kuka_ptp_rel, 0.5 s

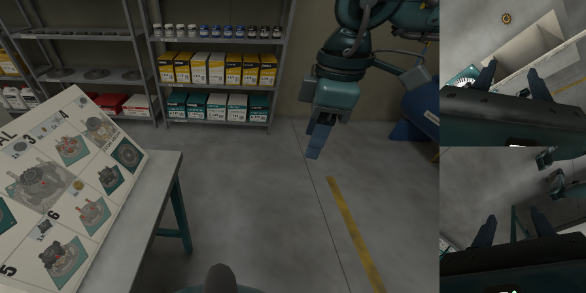R joints 127 43 -106 110 -62 91 -7, 398 -171 256, 0 -1 -100, -94 34 0, 62. L joints 148 67 -126 89 -74 107 -125, 418 450 317, 6 5 -100, 61 -79 0, 58. Torso joints 358. Base. Camera 114 0 476, 77 0 -64, 0 -100 0

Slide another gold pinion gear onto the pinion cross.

R: PTP_REL {A1 0.11, A2 -0.06, A3 0.07, A4 -0.09, A5 0.12, A6 0.13, A7 0.00}
L: PTP_REL {A1 -11.09, A2 8.42, A3 2.28, A4 -3.85, A5 -14.27, A6 -12.72, A7 -11.30}
SET_torso({t1 -1.1})
